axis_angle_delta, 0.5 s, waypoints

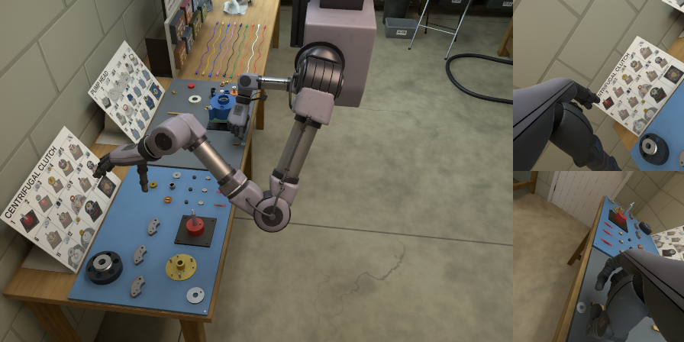R 315 -233 46, 1 0 -100, 20 98 1, 10, tips 16 28 108, 22 63 110, 5 43 74, -11 40 66, -27 38 59. L 523 386 388, 26 20 -94, -95 24 -21, 96, tips 15 12 123, 26 -105 124, 5 -106 125, -16 -106 122, -40 -102 103. Base. Camera 68 1139 1213, 10 -71 -70, -99 -13 0

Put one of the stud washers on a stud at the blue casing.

right position: 0.0 0.1 -4.9; gripper: 1.0; thumb: 0.0 0.1 0.0; index: 0.0 0.1 0.0; middle: 0.0 0.0 0.1; ring: 0.0 0.0 0.0; little: 0.0 0.0 0.0
left position: 0.0 0.0 0.0
base: 0.0 0.0 0.0
